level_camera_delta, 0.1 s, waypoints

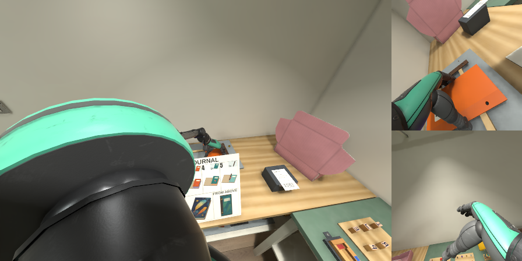R 546 -27 -248, 34 60 73, 94 -24 -24, 96, tips 15 -12 123, 21 106 124, 4 106 125, -13 107 122, -28 104 102. L 123 668 584, 1 100 1, -99 1 -16, 96, tips 15 15 122, 21 -107 124, 4 -106 125, -13 -106 121, -28 -101 104. Base. Head 58 38. Camera 694, 0 62 79, 100 0 0

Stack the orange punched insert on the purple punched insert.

R499499500500500500500 L500485500499500500497t499489503i500506502m500501500r500503500l500500500 B500500499 E499500
